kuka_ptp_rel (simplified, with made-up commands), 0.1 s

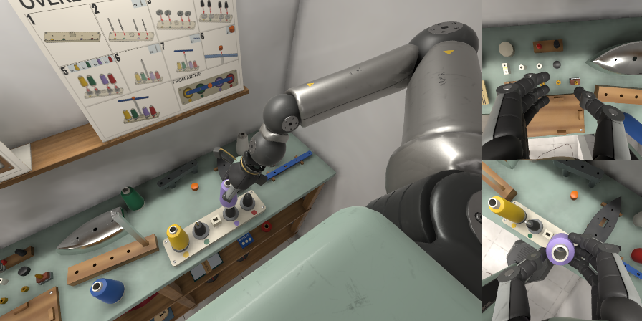R joints 104 63 -121 139 -53 -24 -150, 421 -199 203, 33 23 -91, 60 -80 2, 41, tips 0 -31 145, 23 19 147, 0 28 147, -23 17 147. L joints 97 69 -118 97 -52 -6 -162, 561 439 152, 29 -4 -95, -14 -99 0, 39, tips 0 29 145, 23 -28 146, 0 -28 146, -23 -28 147. Torso joints 832. Base. Camera 118 -41 753, 53 -34 -78, -54 -84 0

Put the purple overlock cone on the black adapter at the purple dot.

R: PTP_REL {A1 -0.91, A2 0.17, A3 -0.25, A4 -0.32, A5 0.76, A6 -0.74, A7 -0.92}
R: GRIP(26.0)
L: PTP_REL {A1 0.05, A2 0.06, A3 0.01, A4 0.15, A5 -0.06, A6 -0.08, A7 0.06}
L: GRIP(40.1)
